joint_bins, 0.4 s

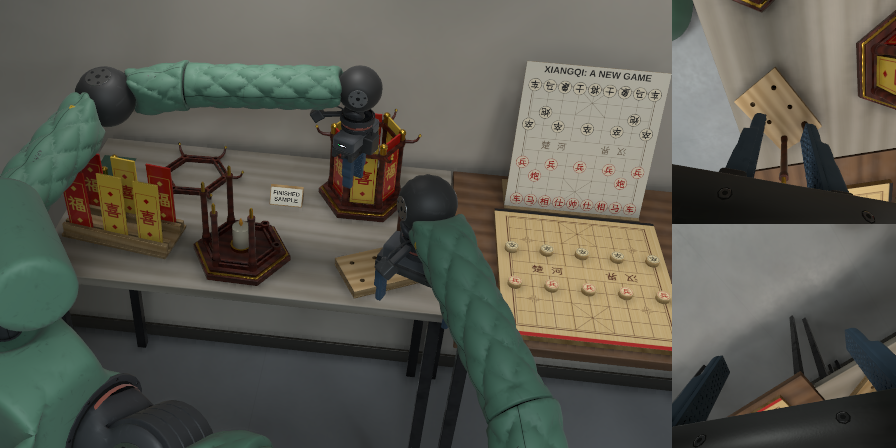R joints 151 79 -121 128 -64 106 -131, 498 -434 300, 0 -1 -100, 0 100 -1, 110. L joints 106 11 -92 76 105 -95 -25, 834 -133 237, -1 0 -100, 100 0 -1, 34. Torso joints 461. Base. Camera -432 -790 1256, 68 37 -63, 51 -86 4

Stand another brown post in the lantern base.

128 128 128 128 128 128 128 255 126 90 126 82 128 128 120 80 127 128 128 128
